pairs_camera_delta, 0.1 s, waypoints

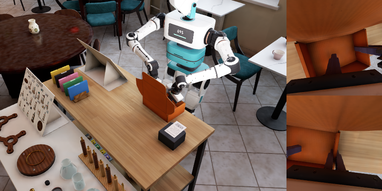R 62 7 1732, -1 77 64, -66 -49 57, 9. L 153 65 1642, -27 57 78, -55 -76 36, 0. Base. Camera 1943, 1 -77 -64

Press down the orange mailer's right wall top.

R: position x=-1 y=+2 z=+1 rotation rx=+0.1 ry=-0.1 rz=+0.0 grip=-2 | L: position x=+10 y=-20 z=-10 rotation rx=-6.7 ry=+0.4 rz=+14.3 | base forward=+0 left=+0 turn_left=+0.1
